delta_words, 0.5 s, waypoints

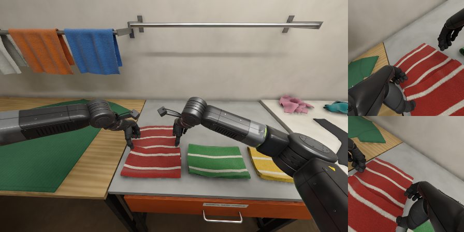R 9 435 408, -18 97 -16, -6 15 99, 58, tips 15 10 125, 21 84 125, 4 83 125, -13 84 122, -27 86 110. L -177 435 393, 17 97 -16, -7 -15 -99, 58, tips 15 -10 124, 21 -83 125, 4 -84 125, -12 -84 121, -27 -86 109. Base. Head 0 30. Camera 683, 0 60 80, 100 0 0

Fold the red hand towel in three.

R left 26 down 15 away 138 tipaway 6 ccw 5 tipright 2 open 1t500500500m500500500r500500500l500500500 L left 15 down 16 away 141 tipaway 6 ccw 1 tipleft 2 close 1t500500500i500500500r500500500l500500500 B500500500
